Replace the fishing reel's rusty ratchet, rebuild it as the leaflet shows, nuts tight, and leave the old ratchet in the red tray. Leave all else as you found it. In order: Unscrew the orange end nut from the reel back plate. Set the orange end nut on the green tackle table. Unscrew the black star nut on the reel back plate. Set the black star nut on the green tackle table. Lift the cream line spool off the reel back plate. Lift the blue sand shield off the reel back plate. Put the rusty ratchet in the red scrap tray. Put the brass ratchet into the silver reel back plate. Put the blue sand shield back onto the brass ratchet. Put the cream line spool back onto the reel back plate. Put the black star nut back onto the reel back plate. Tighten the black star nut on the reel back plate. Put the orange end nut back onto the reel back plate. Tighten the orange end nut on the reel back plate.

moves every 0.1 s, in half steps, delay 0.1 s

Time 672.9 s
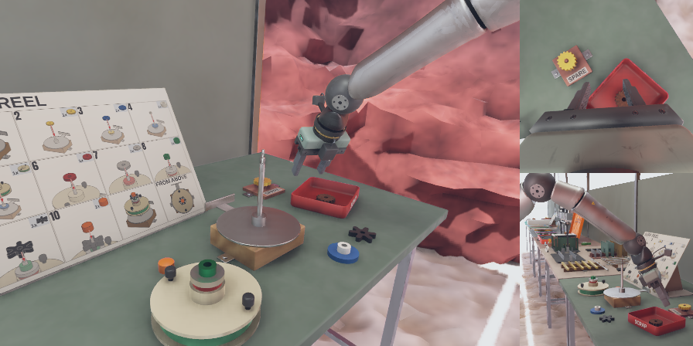C519 R526566447482587546593500537060e593471364

R406500531502490501500
R411500529502490501500
R429500523502492501500
R448502518502494501500
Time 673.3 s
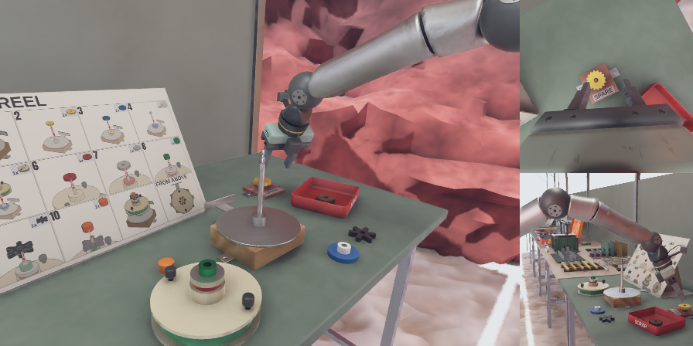C519 R507566453479587545590500543060e582483369

R471508511500496500500
R487516506500498500500
R496516502
R500512500
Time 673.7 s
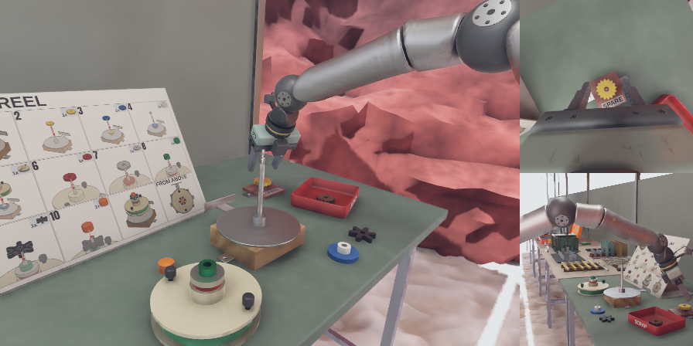C519 R503569455478587545589500545060e579488371

R500508500
hold
hold
hold
R500508496
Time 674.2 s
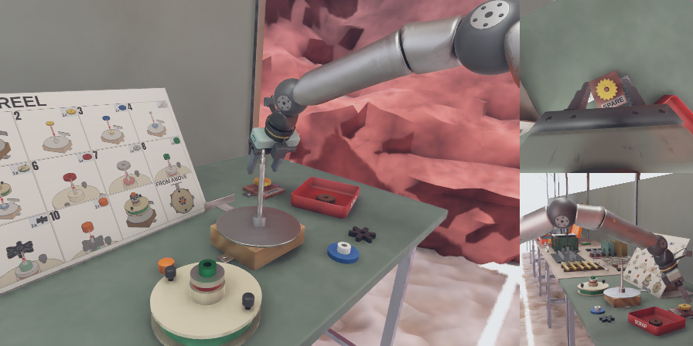C519 R503570455478587545589500545060e579489371

R500516493
R499526497
R500532500
R500526500
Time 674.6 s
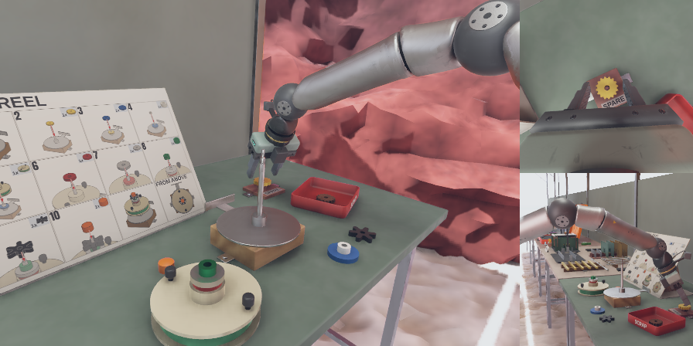C519 R503574454478587545589500545060e578490371

R498514499
hold
R500502500
hold
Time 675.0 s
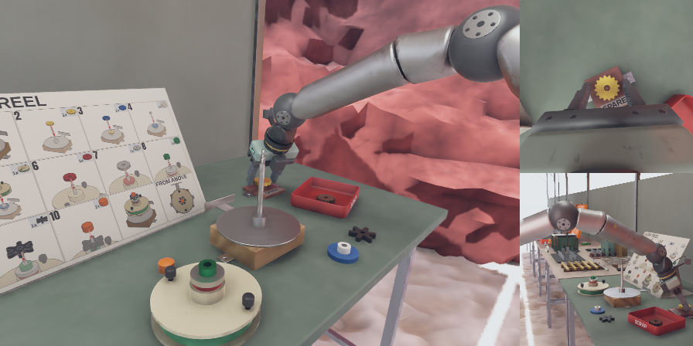C519 R503577454478587545589500545060e578491371

hold
R500500500500500500460
R500500500500500500460
R500500500500500500460
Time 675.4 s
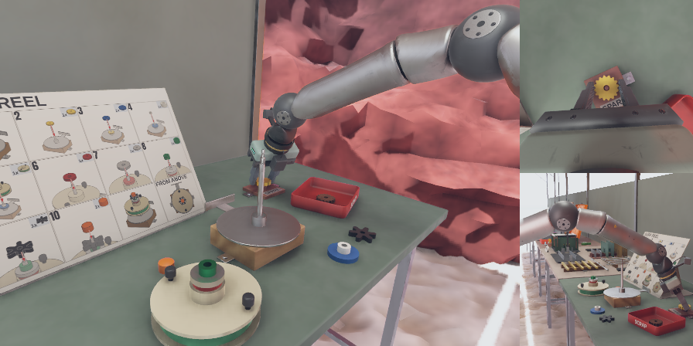C519 R503577454478587545589500545045e578491371

R500500500500500500490
R500500500500500500490
R500492500500500500490
R500480500
R499458497
R500438493
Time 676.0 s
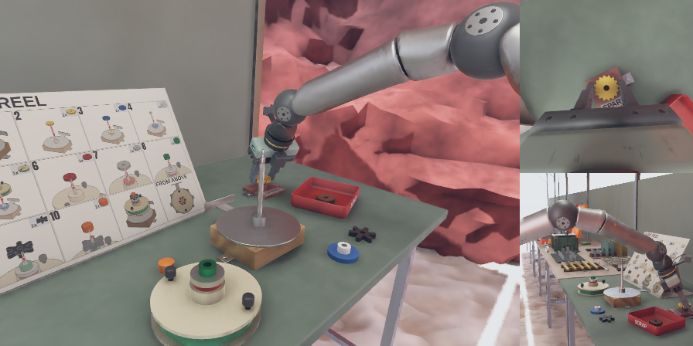C519 R503573454478587545589500545045e578489371

R500422479
R499414462
R499410442e523426465
R499412423500502500500e524420454
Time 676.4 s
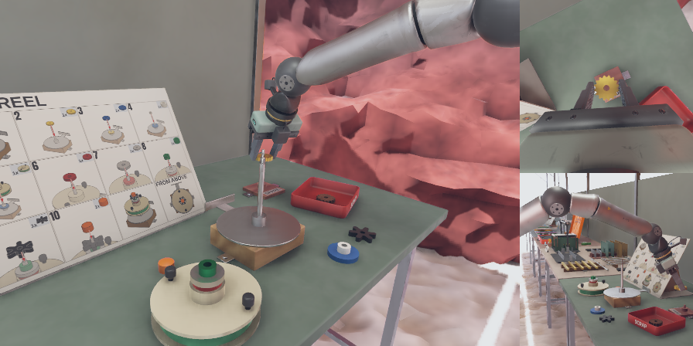C519 R502554445478586545589500545045e582475364

R499414414e522418443
R498416408e519422439
R499428407
R499446407498502499500
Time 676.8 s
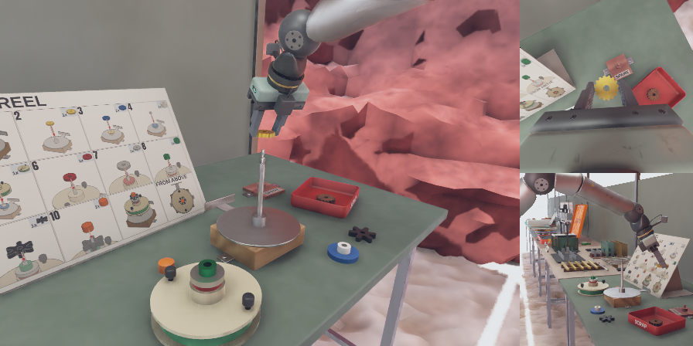C519 R502536426478586545590500544045e587458351

R496466407
R496484407
R498494408500502500500
R499498409
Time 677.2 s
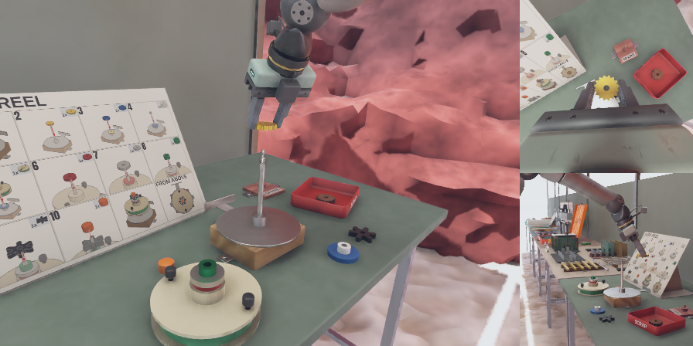C519 R502531405479586545590500543045e588447338

R498500416
R498500427
R499500446
R500502465
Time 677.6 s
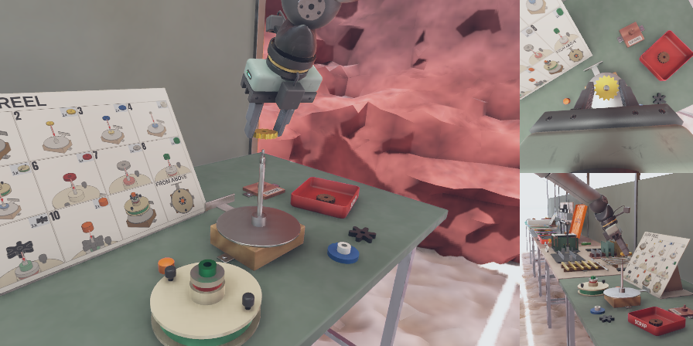C519 R501531389479586546591500542045e589442329

R498510483
R499512495
R501512498
R500510500
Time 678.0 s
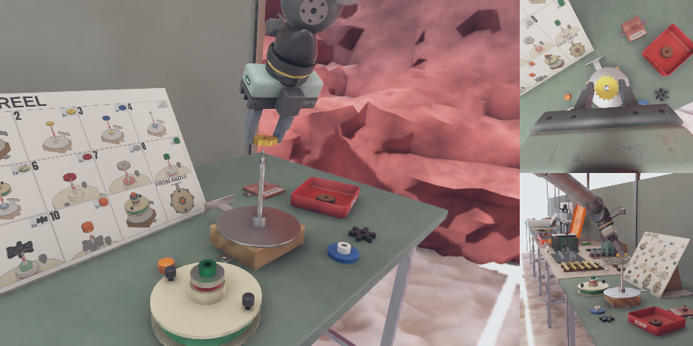C519 R501534387479587545591500542045e588442328

R500506500
hold
hold
hold
R500506500
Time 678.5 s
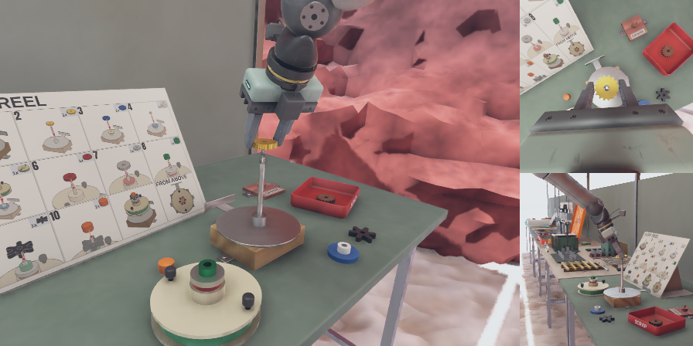C519 R501535387479587545591500542045e588442328

R500516500
R500522500
R500524500
R500524500
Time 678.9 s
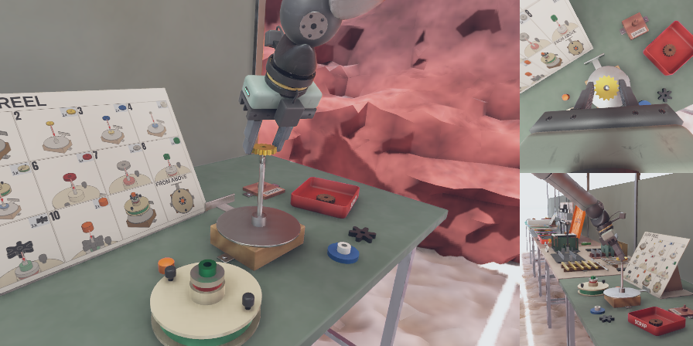C519 R501538387479587545591500542045e586443330

R500520500
R500516500
R500514500
R500508500
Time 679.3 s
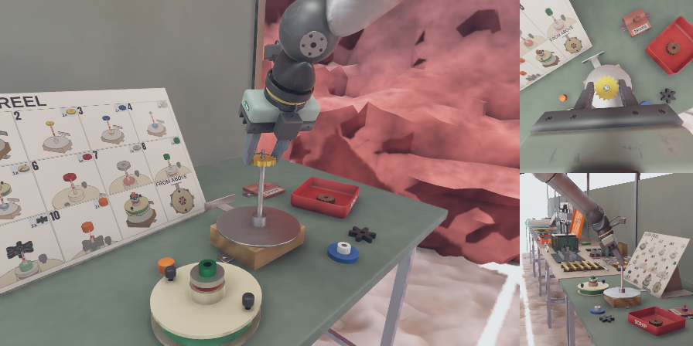C519 R501543387479587545591500542045e585444331

hold
hold
R501510498
R501524498
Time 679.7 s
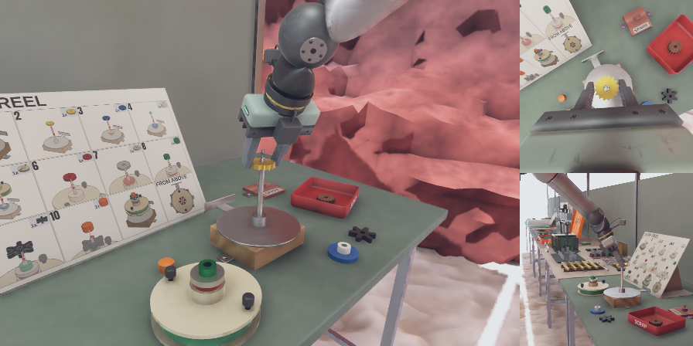C519 R501544387479587545591500542045e584445331

R500542500
R500558500
R500566500
R500566500
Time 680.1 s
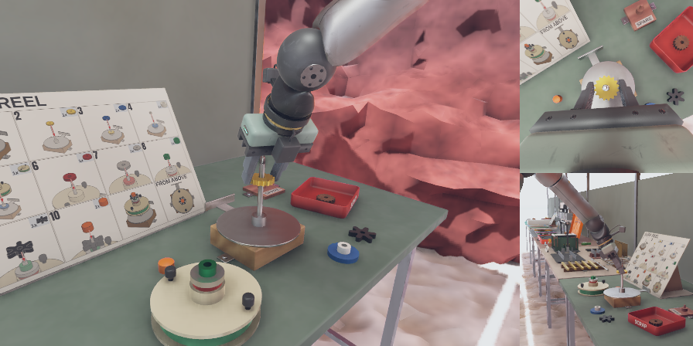C519 R501555387479587545591500543045e579448335

R500556500e475522520
R501542498e481518517
R500528500
R500516500
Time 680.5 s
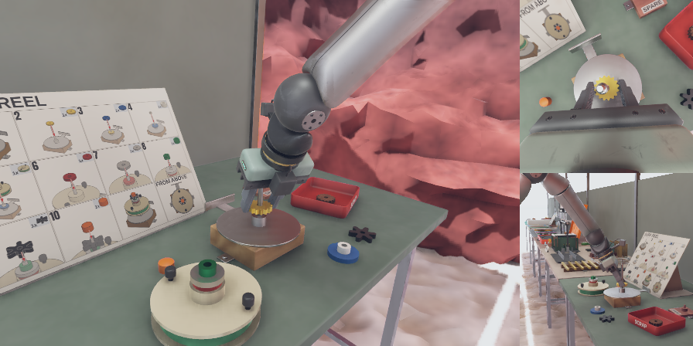C519 R501566387479587545591500542045e574452338

hold
hold
hold
R500504500500502500515
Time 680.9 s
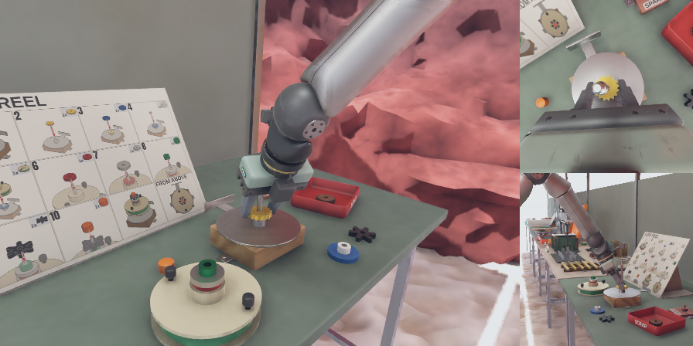C519 R501567387479586545591500543045e574453338

hold
R500500500500500500500
hold
hold
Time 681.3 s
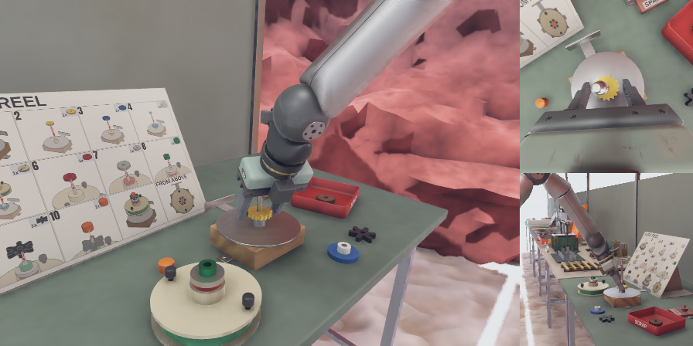C519 R501568387479587546591500542060e574453338

hold
R500490500
R500478500
R500456500
R500436500
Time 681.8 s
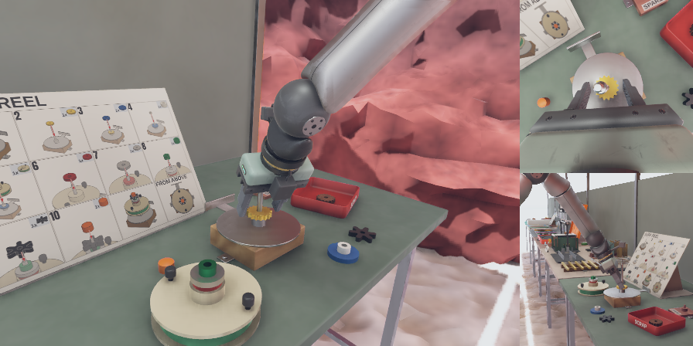C519 R501564387479587546591500542060e576450336

R500420500
R500408500
R500406500
R500412500
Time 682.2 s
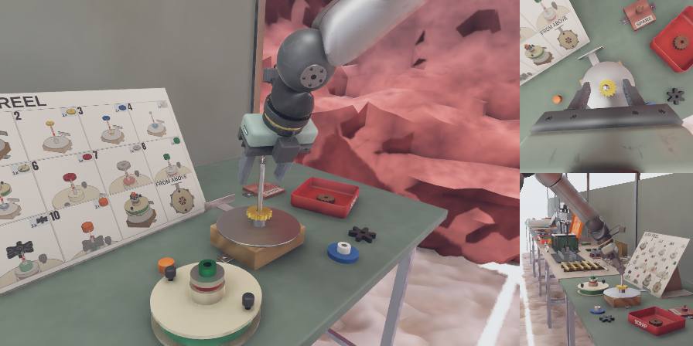C519 R501545387479586546591500542060e585444331

R504430500
R513450498500502500509
R530474496500504500500
R548496493500506500500
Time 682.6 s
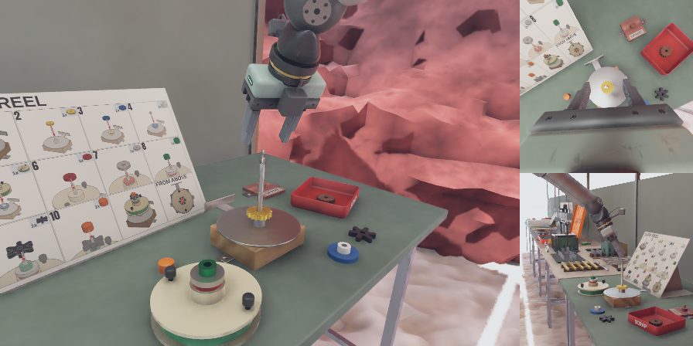C519 R503531386479586546591500541069e590440325

R571520490500510500500
R585540489500512500500
R592562489500514500500
R593582487498514499500
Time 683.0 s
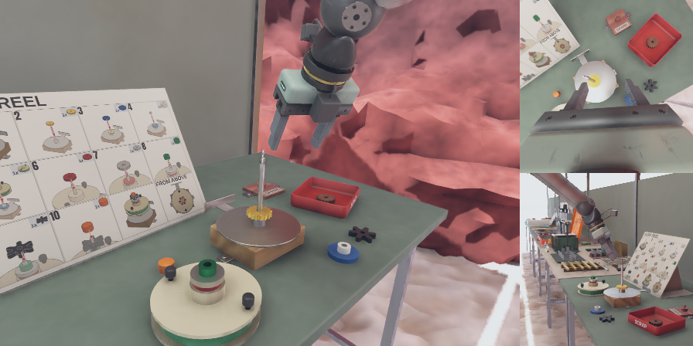C519 R520537384483586548594500534069e595436318

R586594487498512499500
R573596489500510500500e486510524
R553594492500508500500e477520540
R534586494e470526547
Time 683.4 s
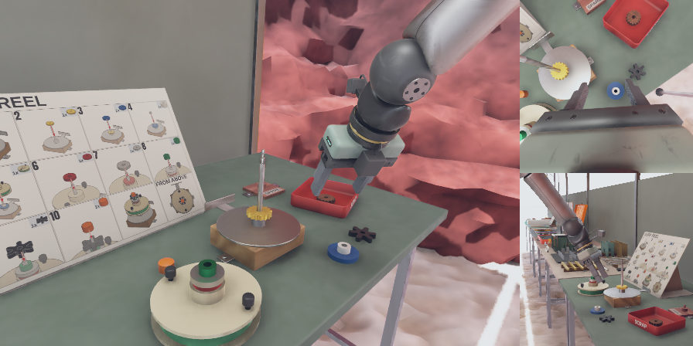C519 R538558382487587548597500526069e592438322

R515568497
R504548500500502500500
R500528500
R499514502
